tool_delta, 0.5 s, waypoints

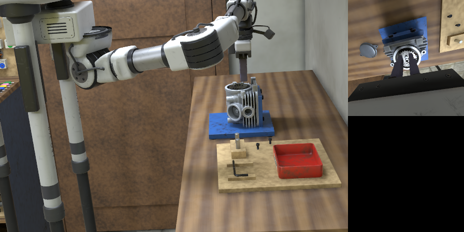R 179 489 1753, 0 100 0, -6 0 -100, 16. Base. Camera 657, -3 32 95, 100 8 0

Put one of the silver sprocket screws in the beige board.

R500500513
